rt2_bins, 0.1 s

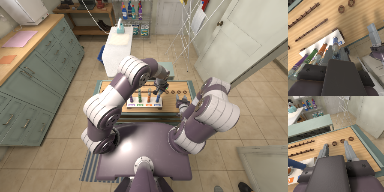R 403 -309 162, 92 -13 -38, -14 -99 -1, 52. L 417 -128 226, 10 -9 -99, -65 -76 0, 25. Base. Head 0 60. Camera 9 -2 864, 50 0 -87, 0 -100 0

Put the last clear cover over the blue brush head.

0 128 128 128 128 128 128 115 128 128 128 128 128 128 130 128 128 128 128 128
